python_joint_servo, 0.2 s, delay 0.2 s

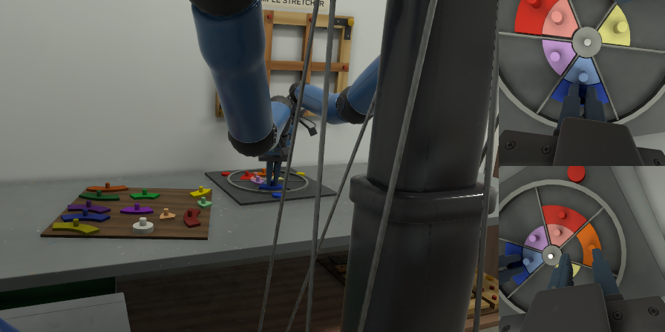R joints 2 47 48 22 -90 -76, 715 -152 80, 10 38 -92, 97 -26 0, 28. L joints -34 37 62 -4 -87 17, 599 -112 38, 20 -6 -98, -28 -96 0, 10. Torso joints 676. Base. Camera -544 402 409, 90 -35 -26, -35 -94 4
right.servo_j([0.034, 0.828, 0.842, 0.390, -1.573, -1.327])
right.gripper.move(0.028)
left.servo_j([-0.586, 0.648, 1.079, -0.063, -1.521, 0.299])
left.gripper.move(0.010)
torso.move(0.676)
base.move(0.000, 0.000, 0.000)

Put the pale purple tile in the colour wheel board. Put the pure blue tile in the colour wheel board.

right.servo_j([0.034, 0.829, 0.840, 0.390, -1.572, -1.327])
left.servo_j([-0.586, 0.654, 1.071, -0.063, -1.521, 0.299])
left.gripper.move(0.021)
